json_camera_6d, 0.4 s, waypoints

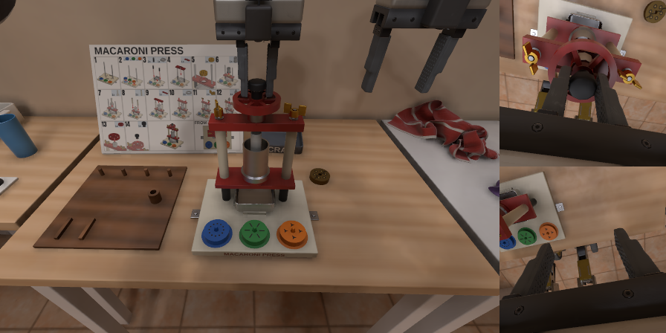R 216 -123 345, 0 77 64, 100 1 -1, 70. L 12 -126 377, 0 76 65, 100 1 -2, 29. Base. Head 0 40. Camera 1204, 0 -76 -64
{"right": {"position": [0.216, -0.123, 0.345], "rotation": [0.020, -0.642, 0.766, 1.000, 0.014, -0.015], "gripper": 0.070}, "left": {"position": [0.012, -0.126, 0.377], "rotation": [0.022, -0.645, 0.764, 1.000, 0.013, -0.017], "gripper": 0.029}, "base": [0.000, 0.000, 0.000], "head": [0.001, 0.700]}

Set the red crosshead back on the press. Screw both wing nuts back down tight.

{"right": {"position": [0.216, -0.123, 0.345], "rotation": [0.020, -0.642, 0.766, 1.000, 0.014, -0.015], "gripper": 0.070}, "left": {"position": [0.011, -0.128, 0.375], "rotation": [0.022, -0.644, 0.765, 1.000, 0.013, -0.017], "gripper": 0.051}, "base": [0.000, 0.000, 0.000], "head": [0.003, 0.699]}
